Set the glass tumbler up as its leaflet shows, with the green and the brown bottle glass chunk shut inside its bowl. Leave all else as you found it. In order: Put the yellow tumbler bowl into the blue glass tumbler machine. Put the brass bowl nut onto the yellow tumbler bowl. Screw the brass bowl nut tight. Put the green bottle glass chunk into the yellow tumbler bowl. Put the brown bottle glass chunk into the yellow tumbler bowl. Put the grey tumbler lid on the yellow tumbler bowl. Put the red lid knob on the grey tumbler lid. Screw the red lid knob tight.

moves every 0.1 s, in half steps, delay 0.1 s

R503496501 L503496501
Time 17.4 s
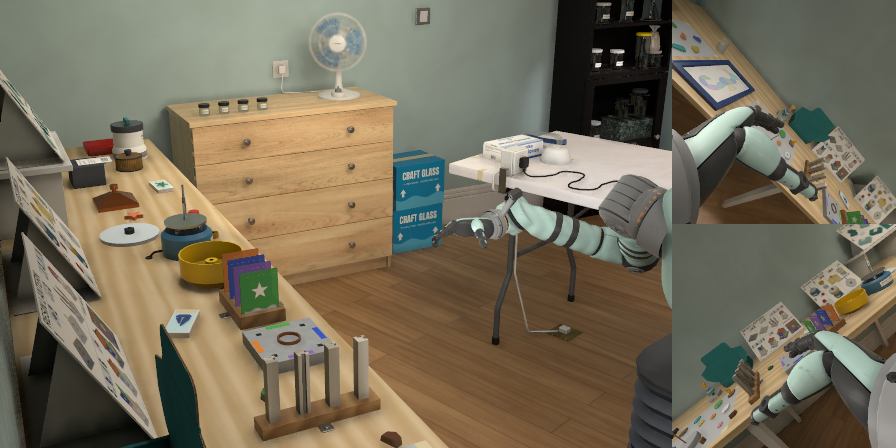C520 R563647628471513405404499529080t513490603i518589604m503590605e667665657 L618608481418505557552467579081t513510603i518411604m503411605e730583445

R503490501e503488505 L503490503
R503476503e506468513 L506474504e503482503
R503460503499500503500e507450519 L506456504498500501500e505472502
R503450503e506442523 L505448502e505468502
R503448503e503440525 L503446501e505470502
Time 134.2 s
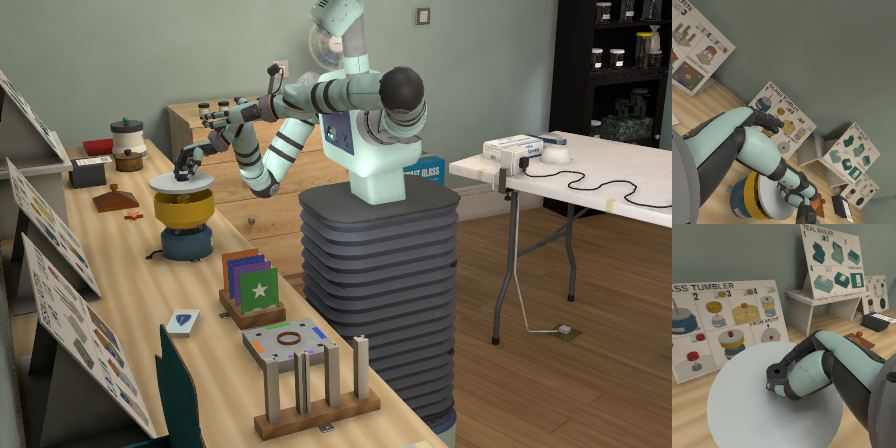C520 R398642740467573441411497546010t513524604i512556605m506538553e445666804 L432591704435505576570467563081t513510603i518411604m503411605e533570641

R501508502
R501506502
R502506504
R502508504
R501508502
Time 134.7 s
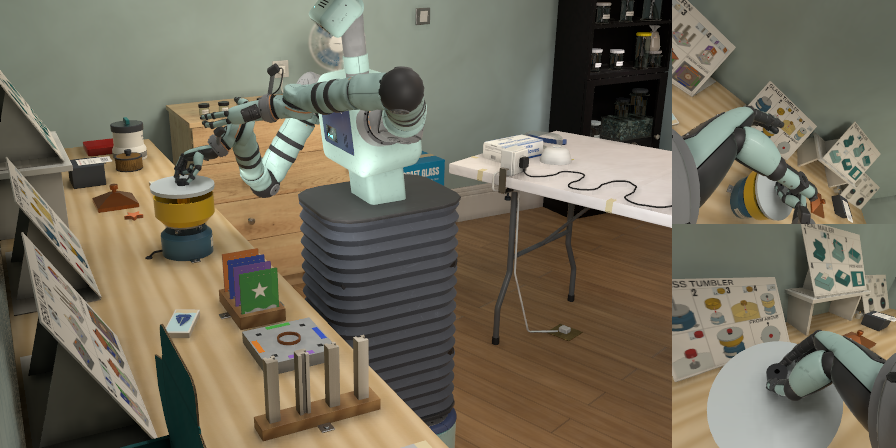C520 R398645740467574441411497546010t513524604i512556605m506538553e445667807 L432591704435505576570467563081t513510603i518411604m503411605e533570641

R501506502
R502506504
R503508503e493498514
R503508501e492498512
R501506502
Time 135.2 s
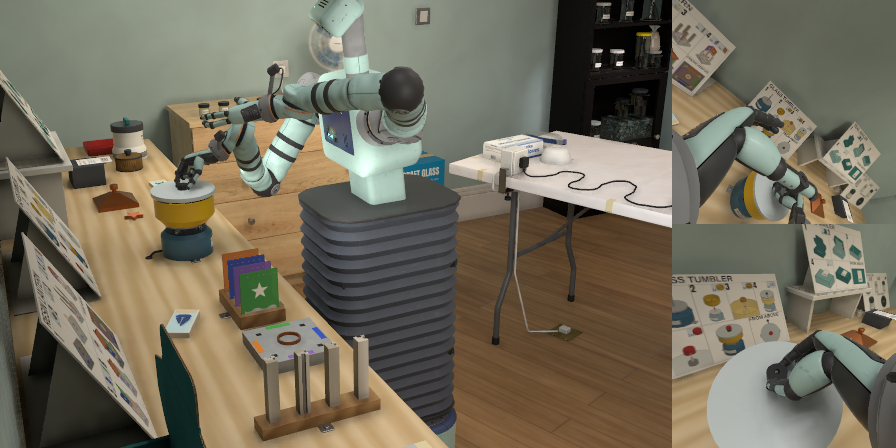C520 R398648740467573441411497546010t513524604i512556605m506538553e445667810 L432591704435505576570467563081t513510603i518411604m503411605e533570641

R502506504
R502506504
R501508502
R501506502
hold
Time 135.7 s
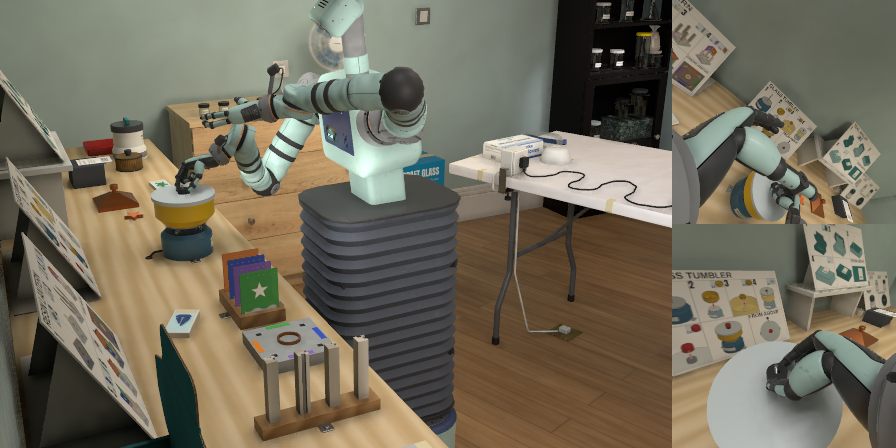C520 R398651740467573441411497546010t514524604i512556605m506538553e445667812 L432591704435505576570467563081t513510603i518411604m503411605e533570641

hold
R501498502
hold
hold
hold
R501496502
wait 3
Rt501526490i505473488
R501498502t500513496i502486496
R503500501500502500500t500499500i500500501
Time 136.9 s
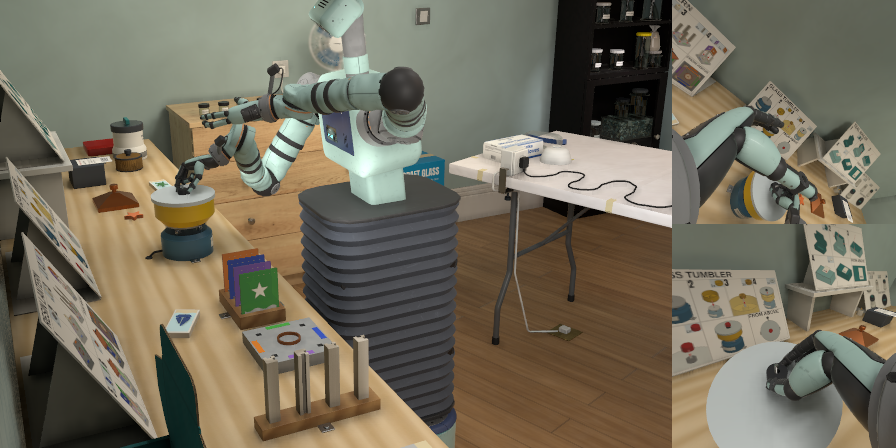C520 R398651740467574441411497546010t514524604i513556605m506538553e445667812 L432591704435505576570467563081t513510603i518411604m503411605e533570641

Ri500501500
R501500502500498500500t500498500i500501500
R501500502500500500500t500498500i500501499
R502498504t500497500i500503500
R506486513t499489500i500509500m500499504
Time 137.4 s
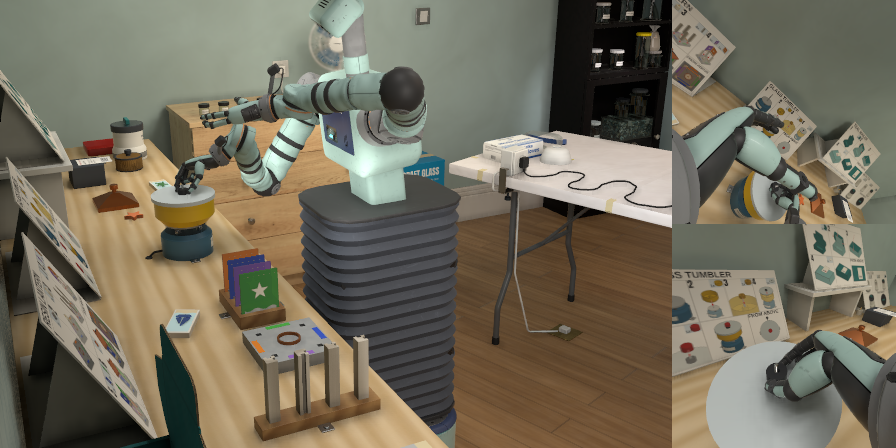C520 R398651740467574441412497547014t514522604i512559605m506538553e445667812 L432591704435505576570467563081t513510603i518411604m503411605e533570641

R513472523500498500500t498486500i500512500m500498506
R518464529t499491500i500506500m500498506
R518460534t499497500m499500505e512506483
R517460532t500501500m499501504e512504479
R515462528i500499500e514504474
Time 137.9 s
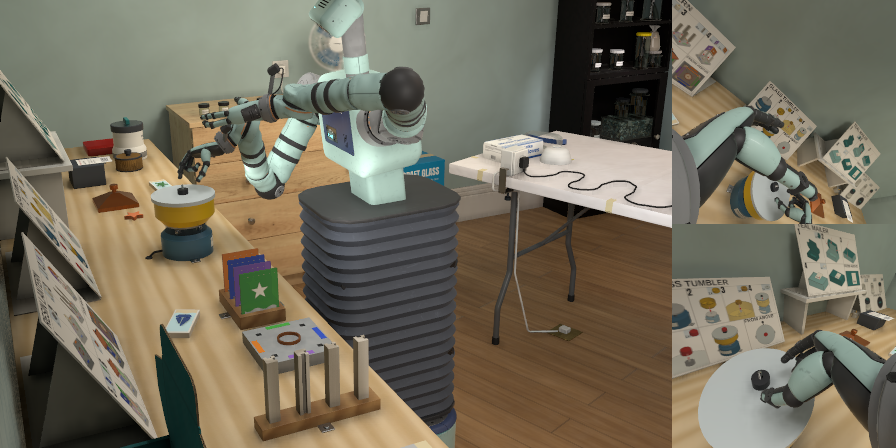C520 R402643747467573441411497546029t513510605i512568606m505536560e448669809 L432591704435505576570467563081t513510603i518411604m503411605e533570641

R510476517
hold
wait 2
Rt500499500i500501500m500500501
Rt500495501i501506501m500501511
Rt500487501i503512501m499510528
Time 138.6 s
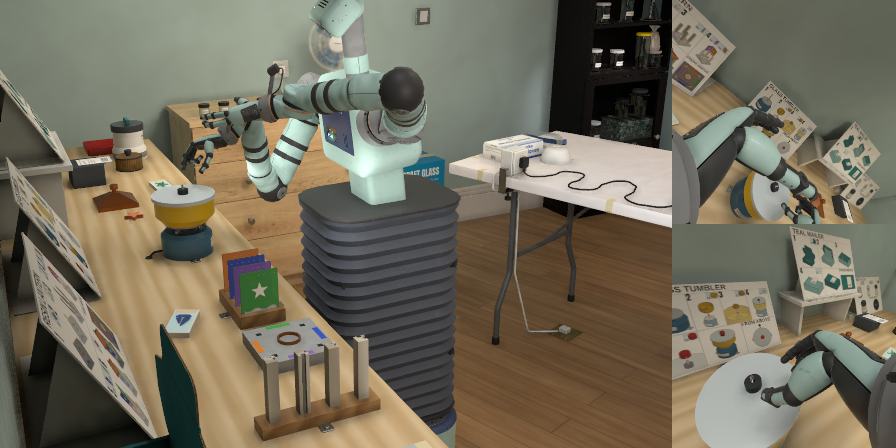C520 R403639750467574441411497546028t513511605i512568606m505537562e450669805 L432591704435505576570467563081t513510603i518411604m503411605e533570641

Rt500482500i505518499m498533540
Rt500483498m499550532
Ri503509498m500538517
Rm500522502
Rm500511499
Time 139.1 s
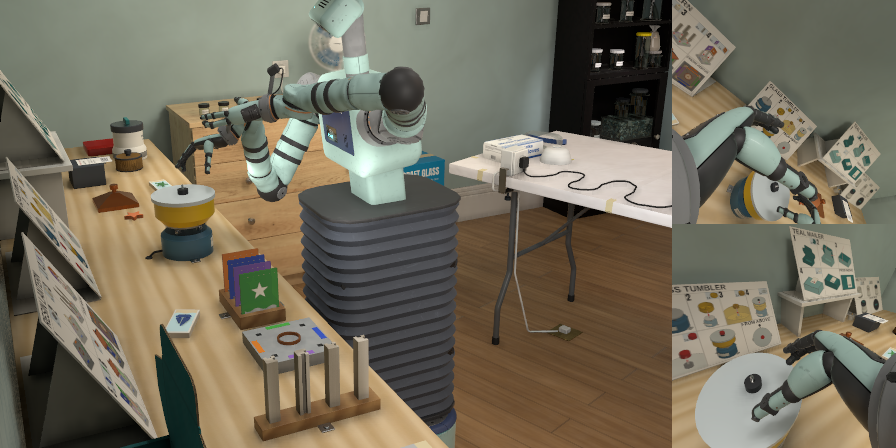C520 R403639750467574441411497546080t513491604i518588605m504581606e450669805 L432591704435505576570467563081t513510603i518411604m503411605e533570641

hold
R496496506501496502500t500505501i500494501m500494500
R487496510503490503500t500511501i500489501m500488500
R476494515506482504500t500514501i500487500m500488500
R467494519510472507500t500513500i500489500m500490500
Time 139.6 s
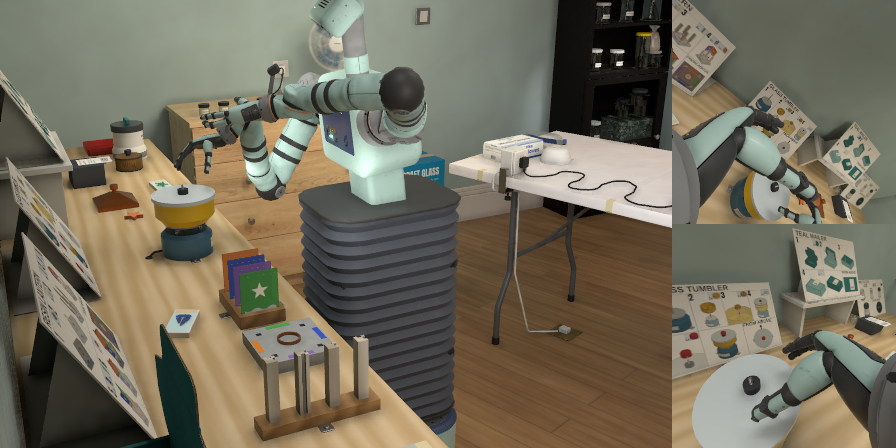C520 R401639751470574441409495541070t513497605i518580606m503579605e446668811 L432591703435505576570467563081t513510603i518411604m503411605e533570641

R467496524512468508500t500504500i500496500m500495500
R471498529512468508500t500502500m500499500e461466593
R475500531512468508500t500507500i500495500m500498500
R477502531512466508500t500503500i500499500
R481506531512466508500t500506500i500497500m500497500
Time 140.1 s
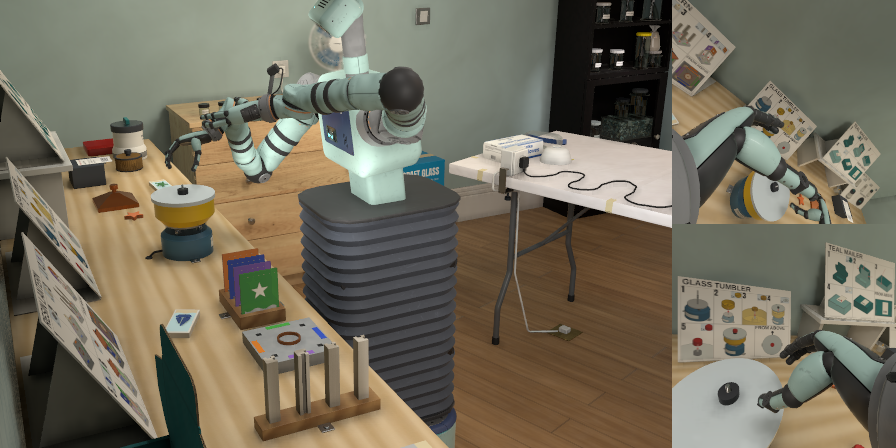C520 R394639757481579442402486514055t513506605i518573606m503573605e438661830 L432591704435505576570467563081t513510603i518411604m503411605e533570641

R484508532512468508500t500499500i500501500m500499500
R486508533510468508500
R487510534512466508500
R490512535512468508500
R492514535512468508500
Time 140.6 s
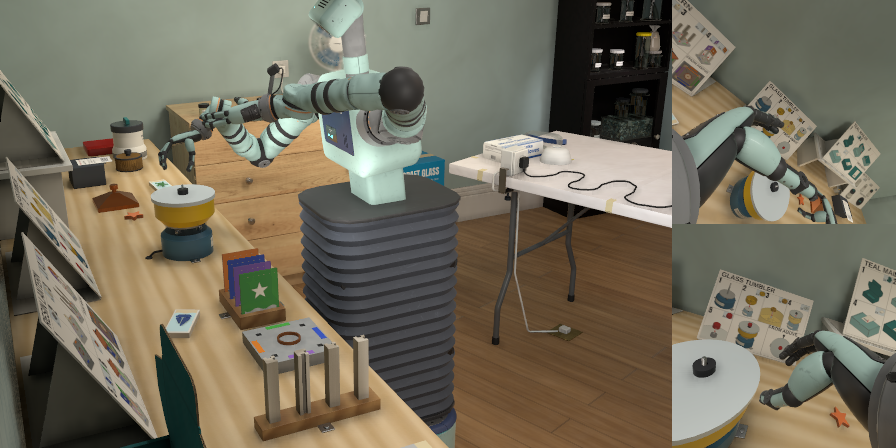C520 R389642766493585448404479480050t513508605i518571606m503571605e439654849 L432591704435505576570467563081t513510603i518411604m503411605e533570641

R494514534512468508500
R496516535512468508500
R499516536512468508500
R500516538512468508500
R500518538512466508500
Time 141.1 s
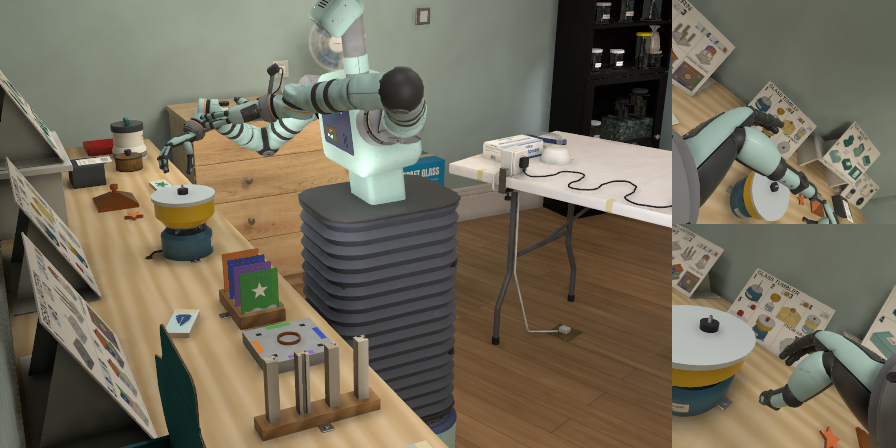C520 R388647776501591458417477449051t513508605i518571606m503571605e443648860 L432591704435505576570467563081t513510603i518411604m503411605e533570641

R501520537512466508500
R503518536512468508500e508492514
R503520536513468509500
R503520536515466509500
R504520538514468507500
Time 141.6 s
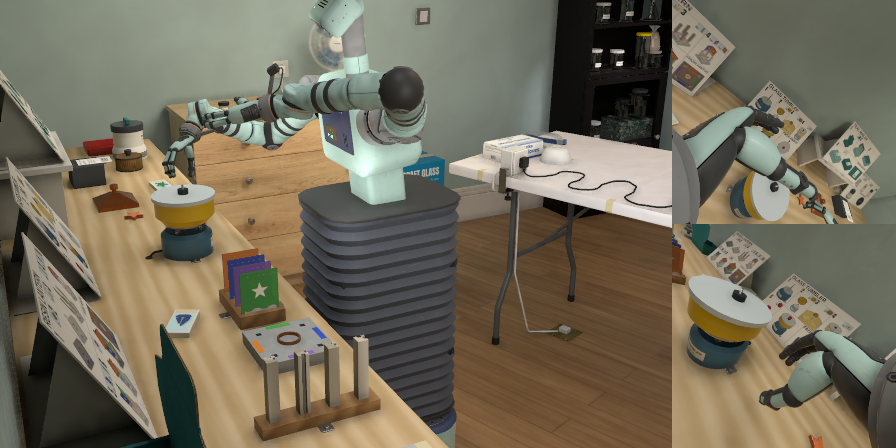C520 R388654786505595470439479423051t513508605i518571606m503571605e446645866 L432591704435505576570467563081t513510603i518411604m503411605e533570641

R504520538512468508500
R504520538512468508500
R503520536514468507500
R505522535514468507500
R505522535515468509500
